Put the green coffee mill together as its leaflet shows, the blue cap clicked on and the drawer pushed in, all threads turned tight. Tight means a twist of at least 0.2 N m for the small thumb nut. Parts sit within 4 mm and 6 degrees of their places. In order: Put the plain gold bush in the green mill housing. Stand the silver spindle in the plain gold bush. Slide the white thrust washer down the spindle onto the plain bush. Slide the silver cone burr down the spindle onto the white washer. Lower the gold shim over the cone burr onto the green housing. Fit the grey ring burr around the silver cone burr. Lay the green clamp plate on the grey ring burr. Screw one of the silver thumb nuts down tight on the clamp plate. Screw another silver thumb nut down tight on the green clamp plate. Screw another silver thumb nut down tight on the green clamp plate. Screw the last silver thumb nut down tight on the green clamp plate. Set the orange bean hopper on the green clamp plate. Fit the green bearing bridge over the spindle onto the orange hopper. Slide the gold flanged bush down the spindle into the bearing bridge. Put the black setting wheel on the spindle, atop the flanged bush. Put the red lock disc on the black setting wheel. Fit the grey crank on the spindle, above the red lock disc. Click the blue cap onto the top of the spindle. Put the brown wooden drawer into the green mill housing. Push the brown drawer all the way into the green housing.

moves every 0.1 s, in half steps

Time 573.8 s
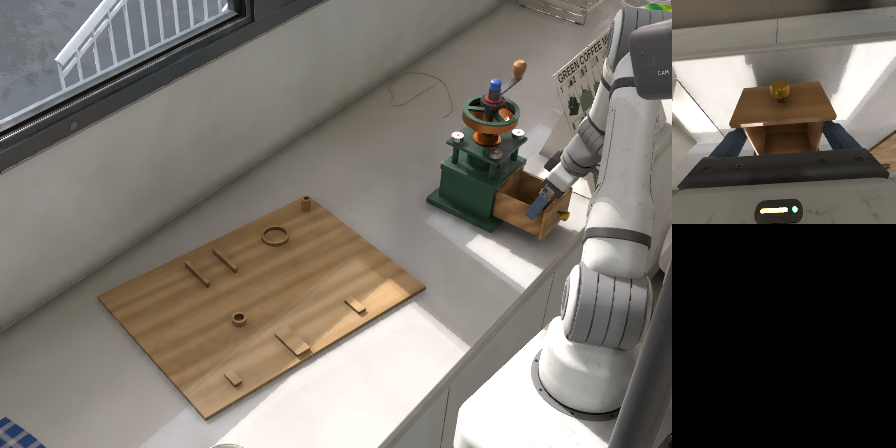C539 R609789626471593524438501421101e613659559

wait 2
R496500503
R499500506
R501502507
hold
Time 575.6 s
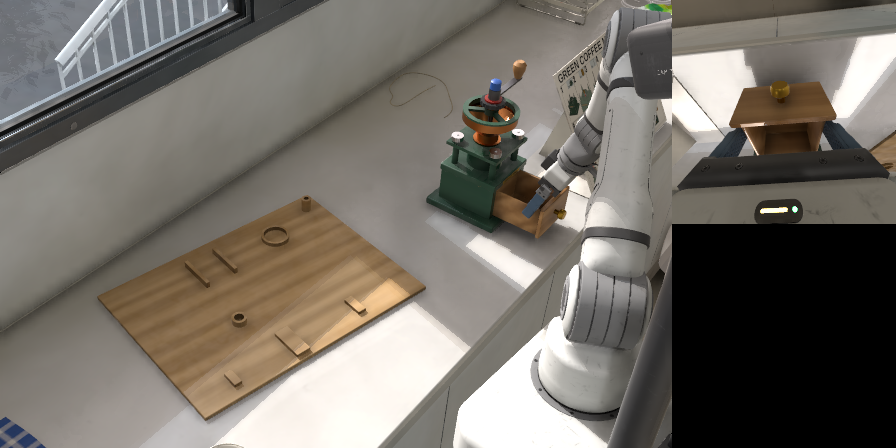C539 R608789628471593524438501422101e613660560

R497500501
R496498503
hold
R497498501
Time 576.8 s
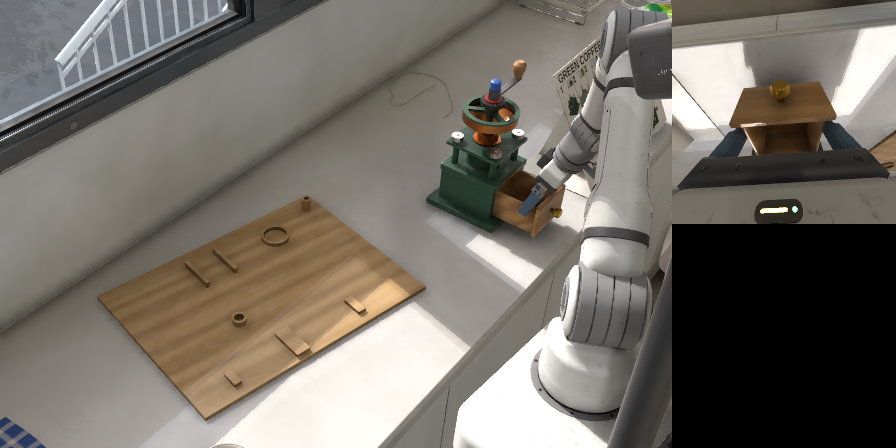C539 R606789629471593524438501422101e612660561

hold
R497498501
R497498501
R496498503
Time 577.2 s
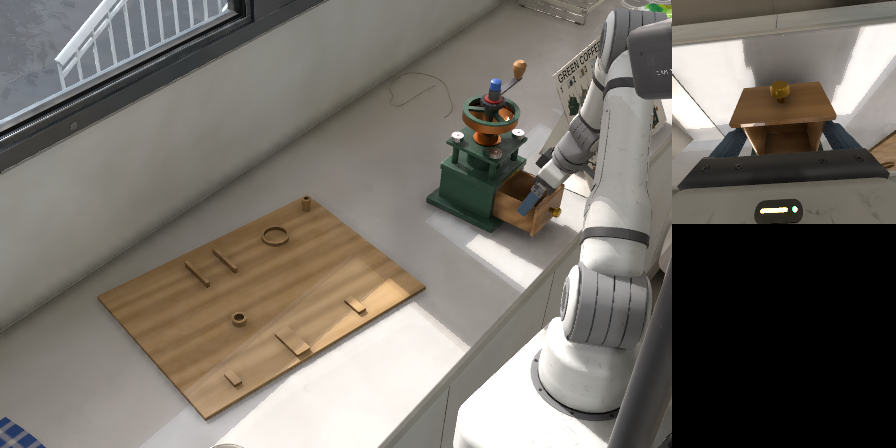C539 R605789630471593524438501422101e611660561

R496498503
R496498503
hold
R497498501
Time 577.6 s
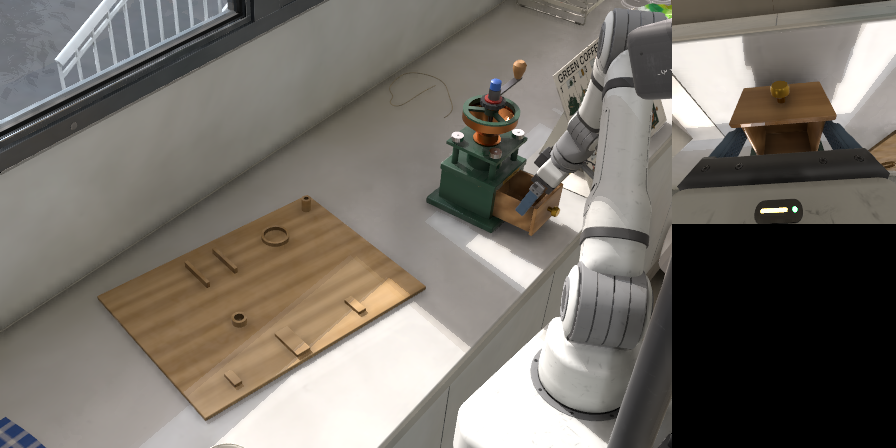C539 R605789630471593524438501422101e611660561

R496498503
hold
R499500502
R499500502
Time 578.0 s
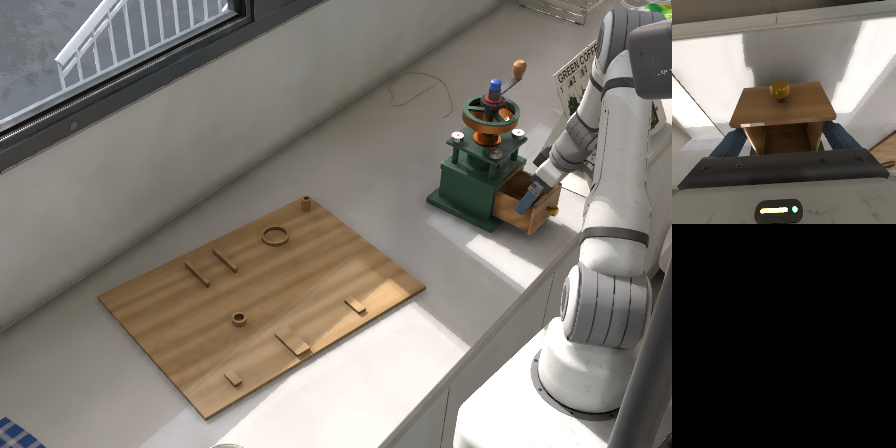C539 R604789631471593524438501422101e611661561

R496498503
R496498503
R497498501
R499498502
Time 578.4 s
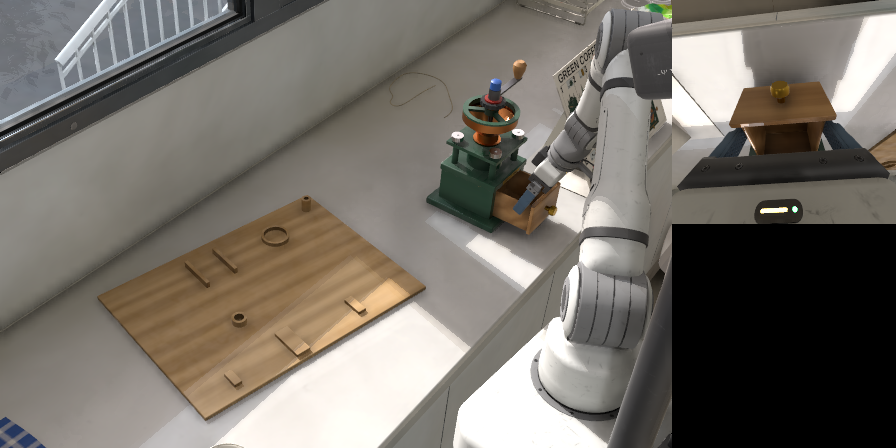C539 R603789631471593524438501422101e610661561

R497498501
R496498503
hold
R499500502
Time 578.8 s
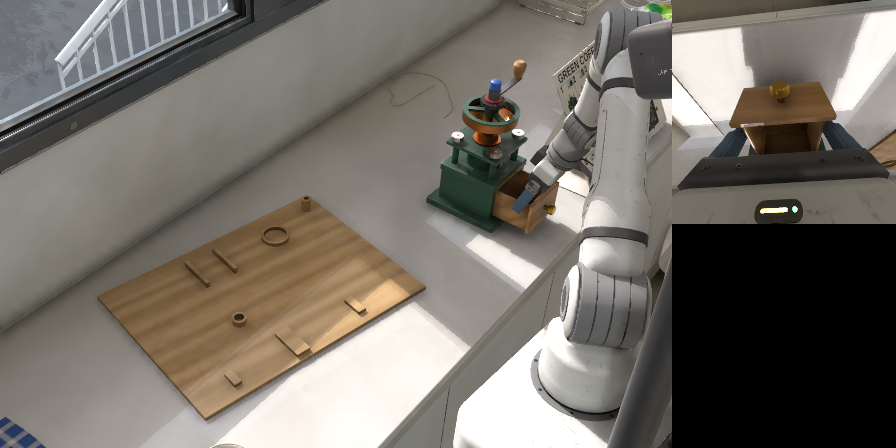C539 R603789632471593524438501422101e610661562

R497500501
R496498503
R496498503
hold
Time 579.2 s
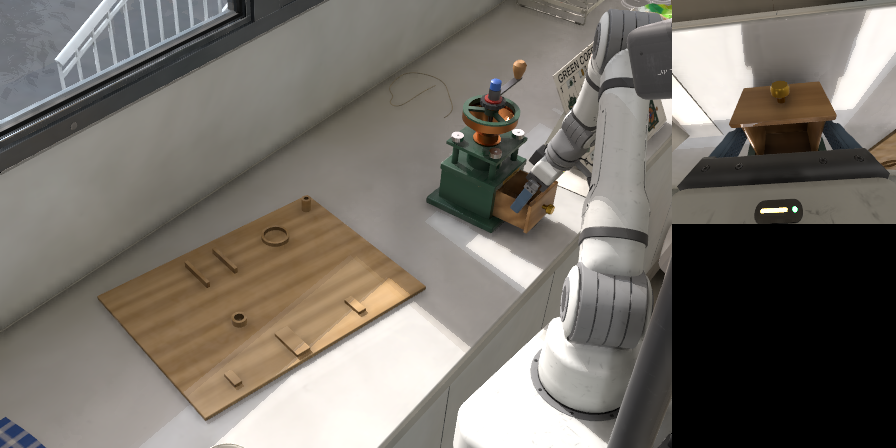C539 R602789632471593524438501422101e610661562

R497498501
R496498503
hold
R499500502
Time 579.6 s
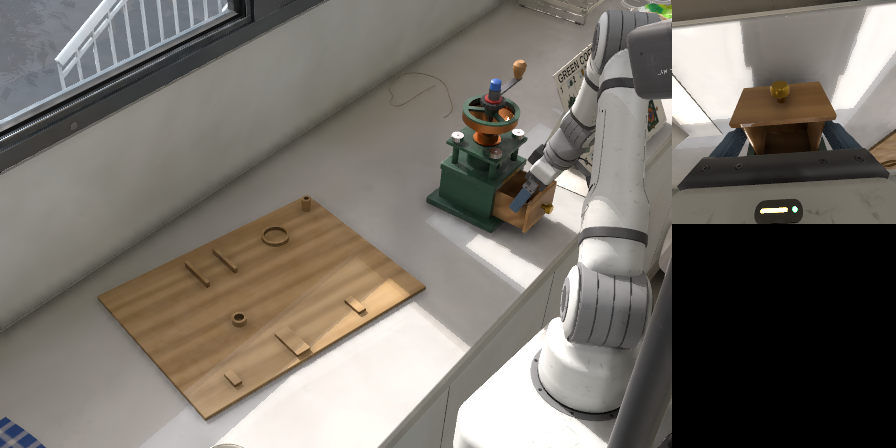C539 R602789633471593524438501422101e609661562

R497498501500502500500
R496498503
R496498503
hold
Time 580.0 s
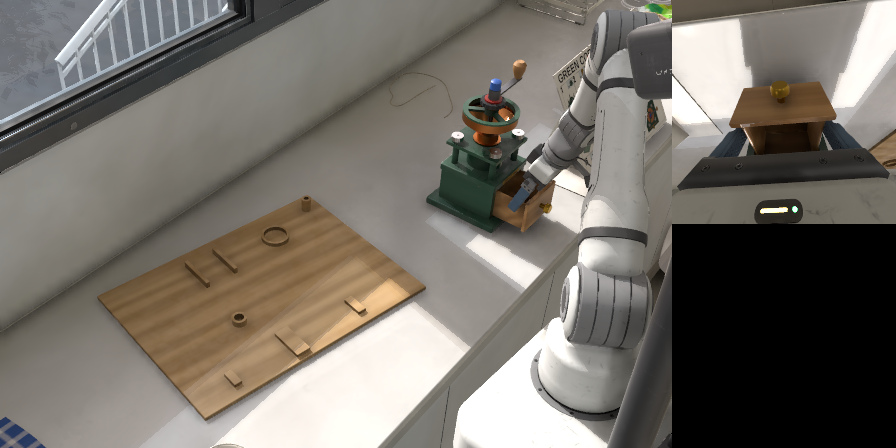C539 R601789633471593524437501422101e609661562

R497498501
R496498503
hold
R498500504
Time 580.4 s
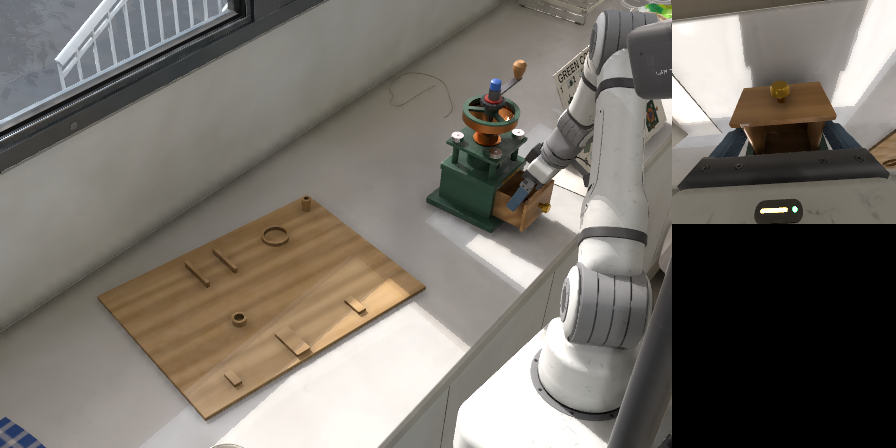C539 R601789634471593524437501422101e608662562

hold
R497498501
R497498501
R496498503
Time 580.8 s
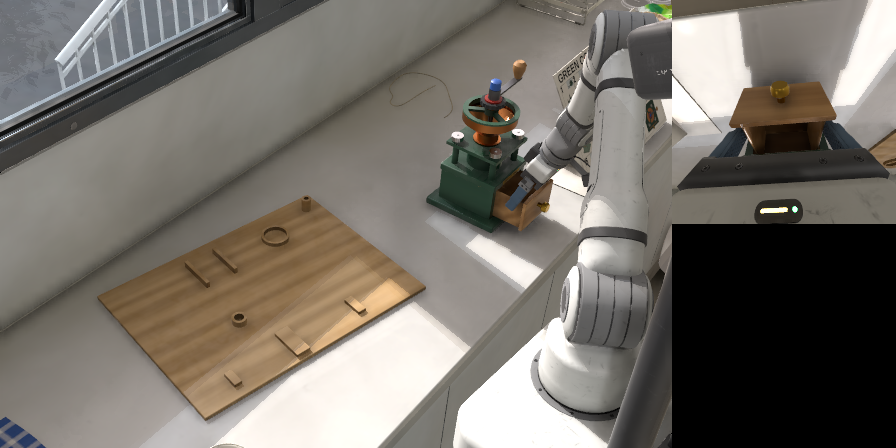C539 R600789634471593524437501422101e608662562

hold
R497498501
R497498501
R496498503
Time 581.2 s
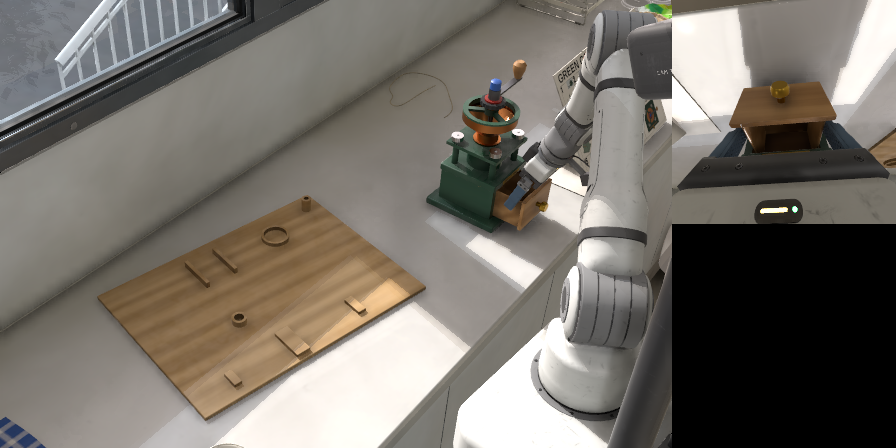C539 R599789634471593524437501422101e608662563

hold
R499500502
R499498502
R496498503
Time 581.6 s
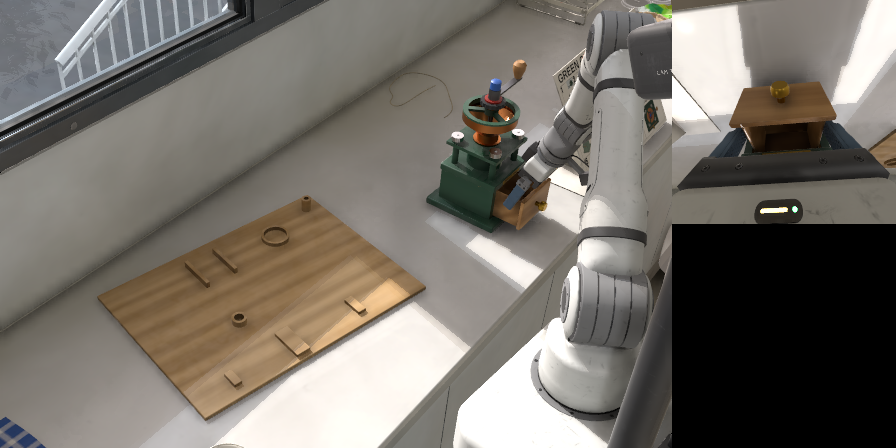C539 R599789635471593524437501422101e607662563

R496498503
hold
R497498501
R497498501
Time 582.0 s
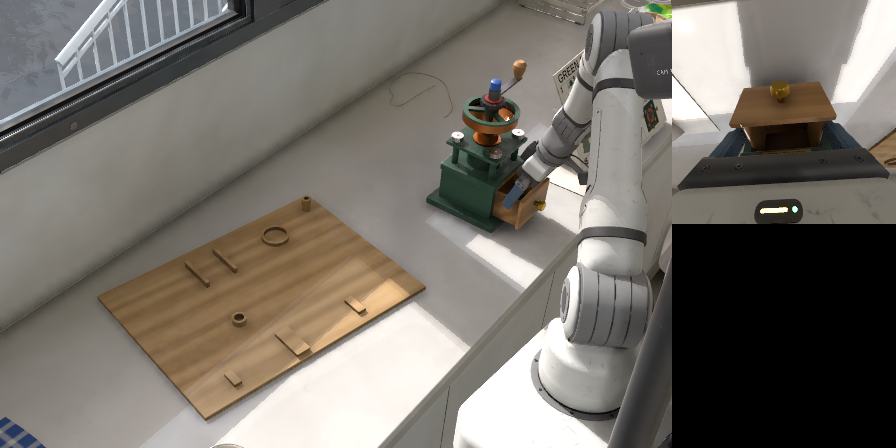C539 R598789635471593524437501422101e607662563

hold
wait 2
R499498502
R494500503
R490500506
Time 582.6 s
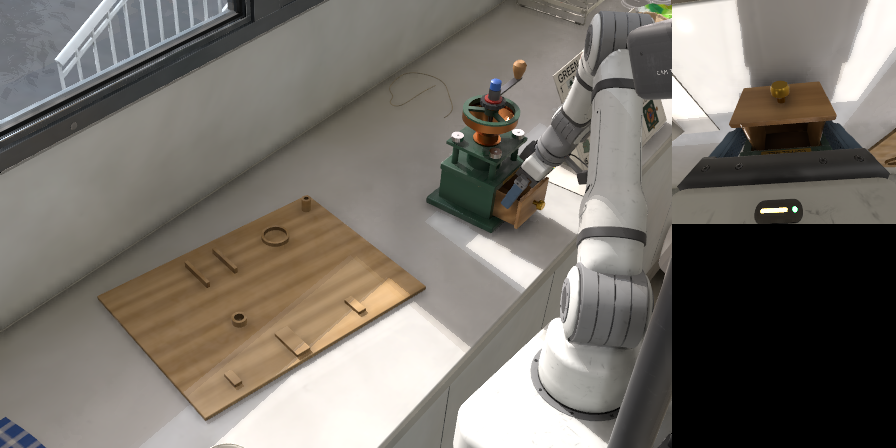C539 R598789636471593524437501422101e607663563

R490500506499498502500
R490500506
R491500504
R492498502
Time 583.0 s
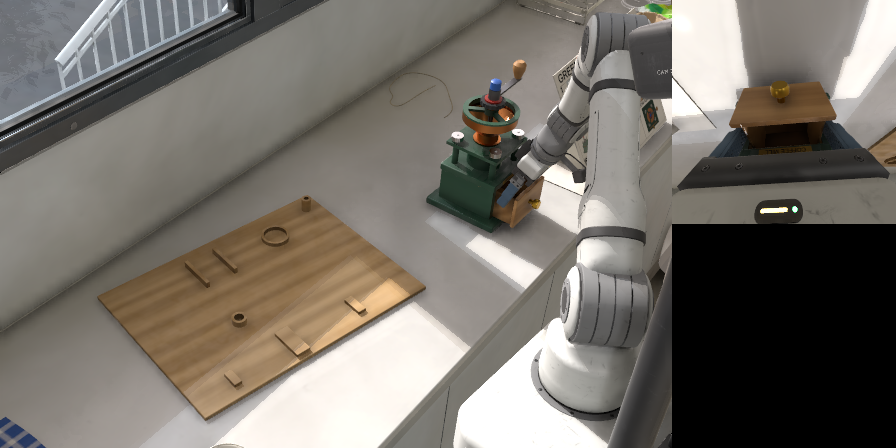C539 R596790637471593524438500422101e606664564

R495498502
hold
hold
R499500497499500502510
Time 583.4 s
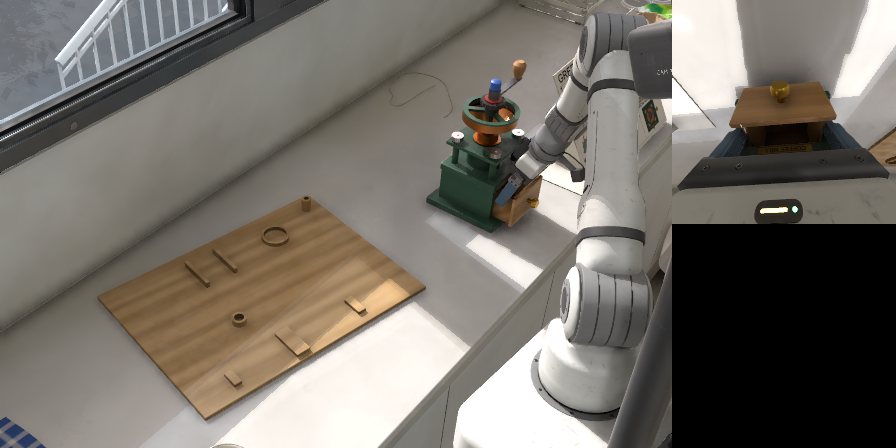C539 R595790638471593524438500422101e605664564

hold
hold
hold
hold
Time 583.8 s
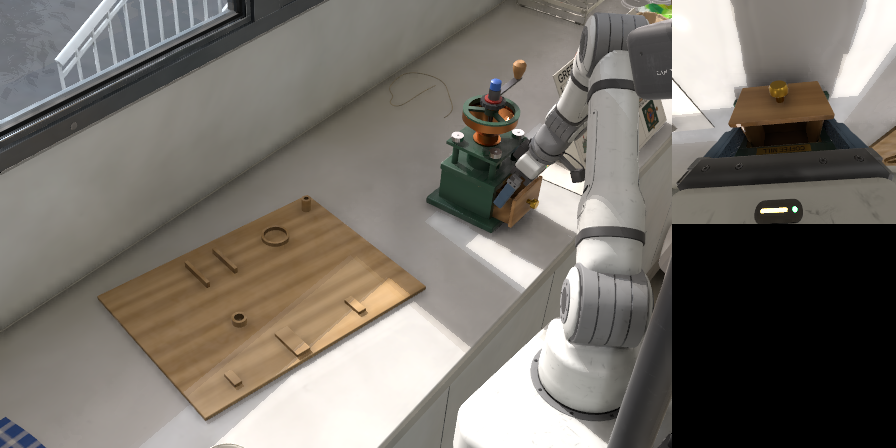C539 R595790637470593523438500422110e605664564

R503492499
R505482496
R509468491
R516458488498500499460
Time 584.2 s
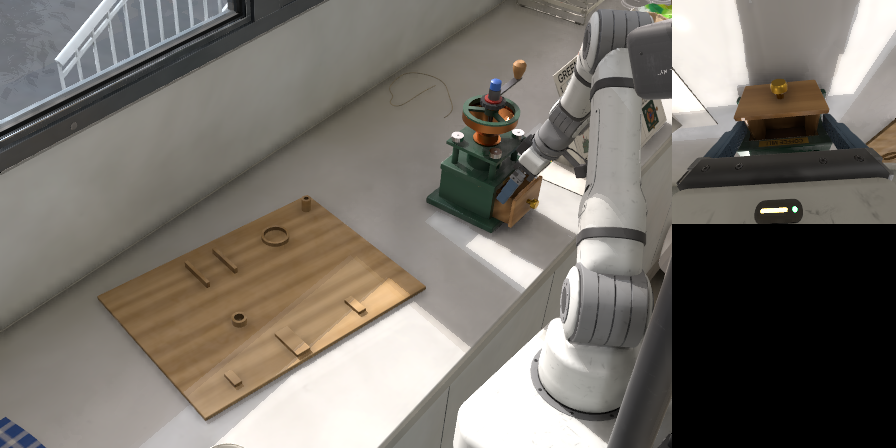C539 R596785636470593523438500422110e606661562

R525464479
R535480473
R539498469
R537510472
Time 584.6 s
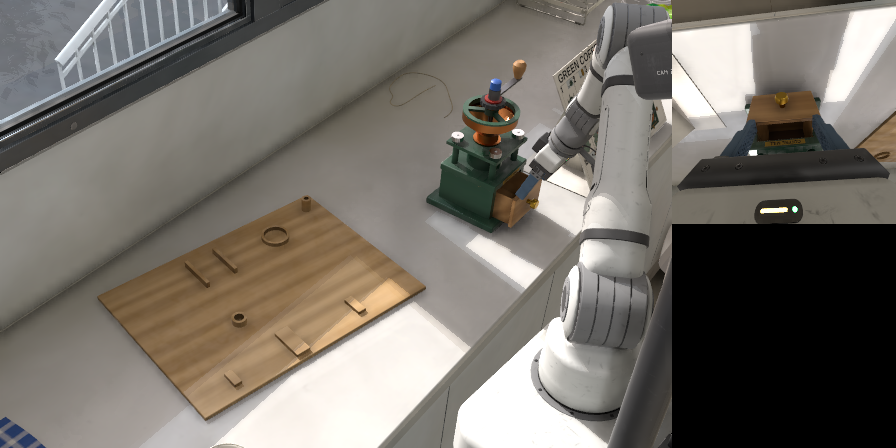C539 R603782631470593523438499422076e609657558

R524526481
R507542495
R489538508
R478520516
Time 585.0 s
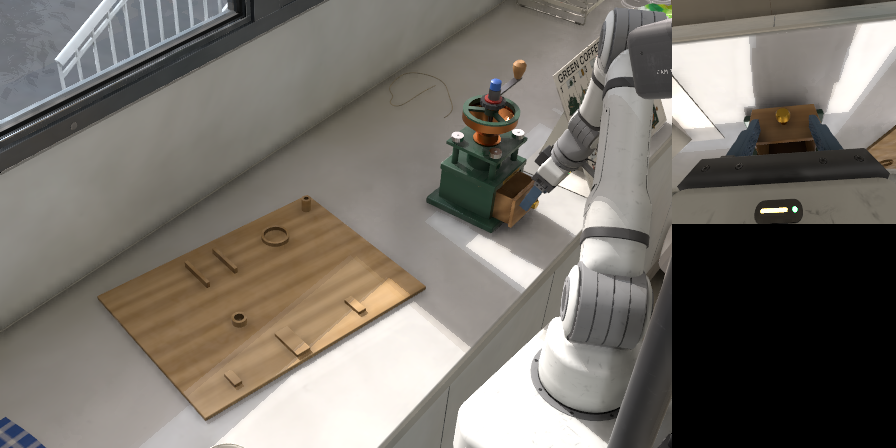C539 R604789630470593522438499422070e611660561

R474506520
R474502520
R476500519
R480498516
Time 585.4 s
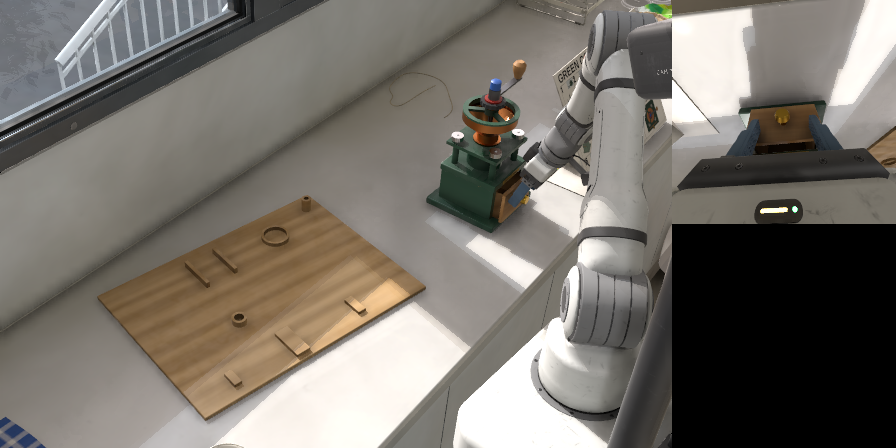C539 R599789634471593522438499422070e608662563

R485498510
R492500507
hold
R499500502
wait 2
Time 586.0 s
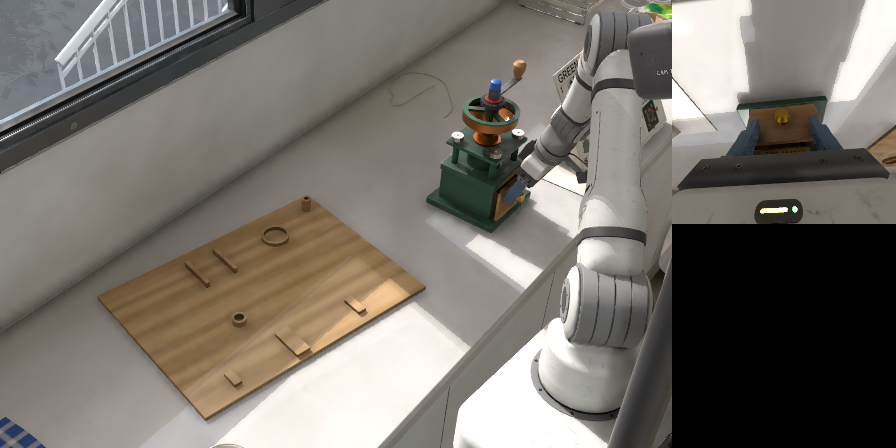C539 R597789636471593522438499422070e607663564

hold
R497500501
R495500504
R493498505
R493498505
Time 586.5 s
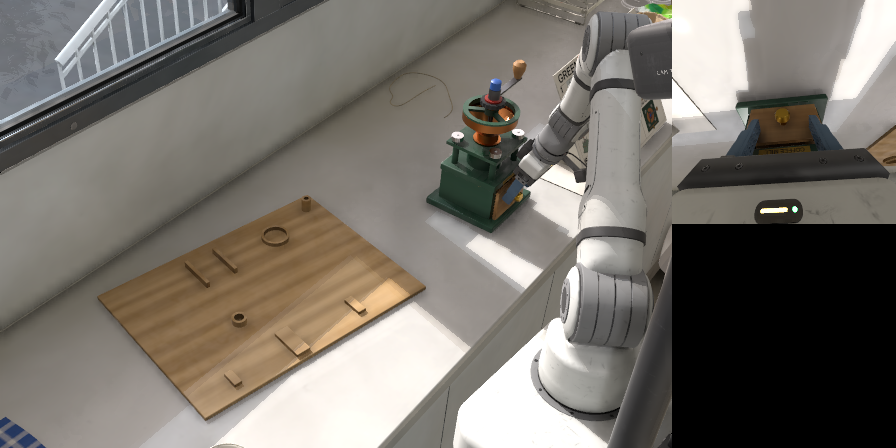C539 R596789636470593522438499422070e606663564

R493500505
R494500506
R494500506
R500498500
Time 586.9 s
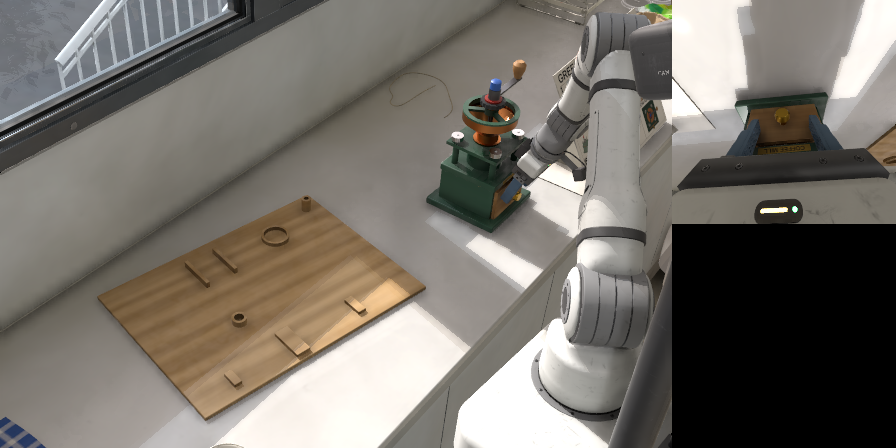C539 R596789637471593522438499422070e606663564

hold
hold
hold
hold
hold
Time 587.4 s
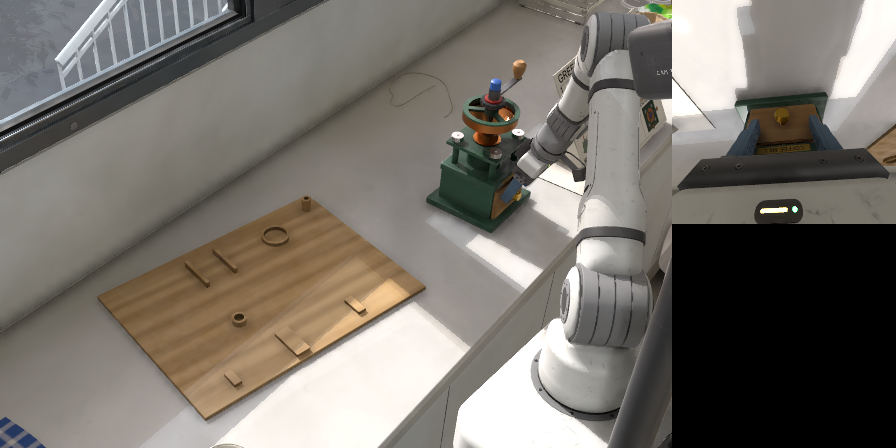C539 R596789637471593522438499422070e606663564

R507494495
R516482488
R527460478
R533440472
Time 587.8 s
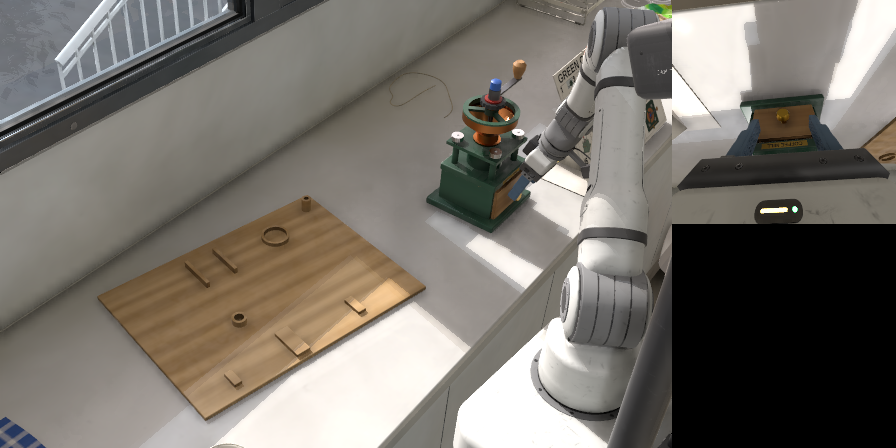C539 R600783634471593523438499422070e607660561

R531418476
R524404481
R517410484
R513428489500500500500
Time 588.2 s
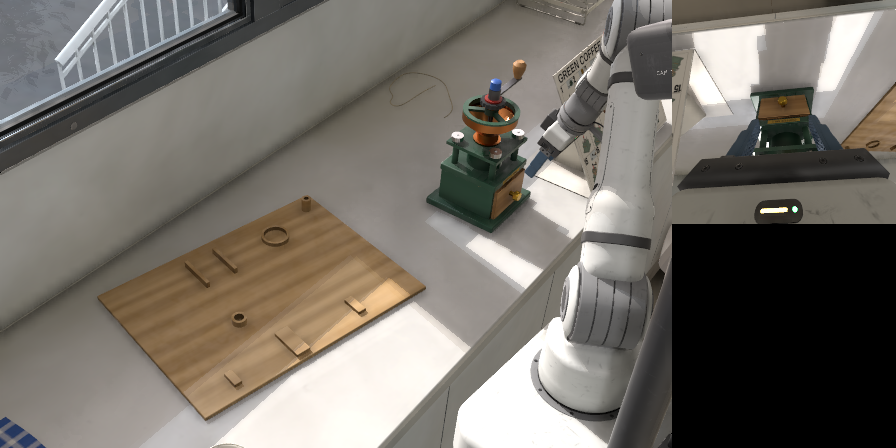C539 R604765630470593523438499422070e609649550

R510452494
R505470498
R503484499
R500492500
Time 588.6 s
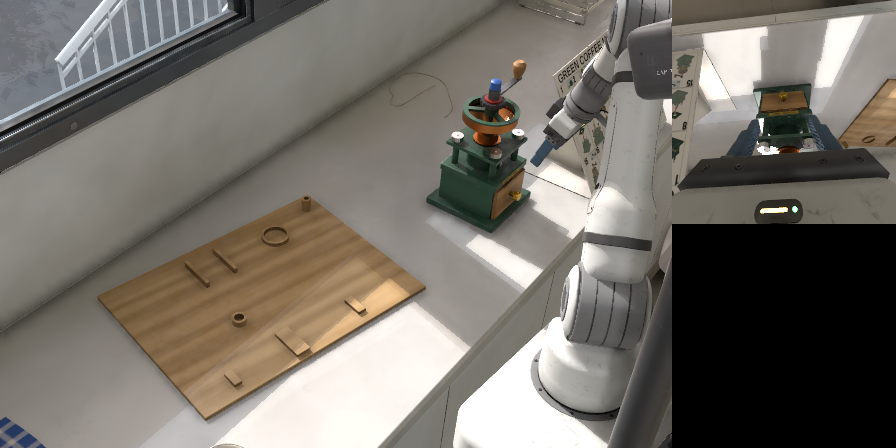C539 R606759629470593523438500422070e609645545

hold
hold
hold
hold
